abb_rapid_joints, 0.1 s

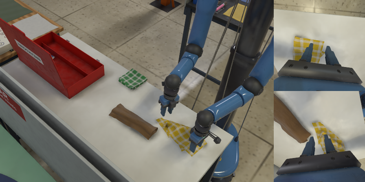R joints -15 9 93 -2 -100 -54, 486 -110 106, 5 -2 -100, -94 35 -5, 34. L joints -12 16 76 0 -90 -83, 530 121 63, 3 0 -100, 100 -9 3, 43. Torso joints 828. Base. Camera 1347 427 1305, -52 -46 -72, -68 73 3
T_ROB_R: MoveAbsJ [-15.5,8.8,93.1,-1.7,-99.6,-54.4], vmax, fine, tool0;
T_ROB_R: g_MoveTo 33.9;
T_ROB_L: MoveAbsJ [-12.0,16.0,75.8,-0.4,-90.2,-83.2], vmax, fine, tool0;
T_ROB_L: g_MoveTo 42.7;
Set_torso [828.0];
Set_base [0.0,0.0,0.0];

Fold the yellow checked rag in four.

T_ROB_R: MoveAbsJ [-16.1,9.8,89.7,-1.1,-98.0,-46.6], vmax, fine, tool0;
T_ROB_L: MoveAbsJ [-12.2,16.1,73.1,-0.4,-88.1,-83.6], vmax, fine, tool0;
Set_base [0.0,0.1,0.0];
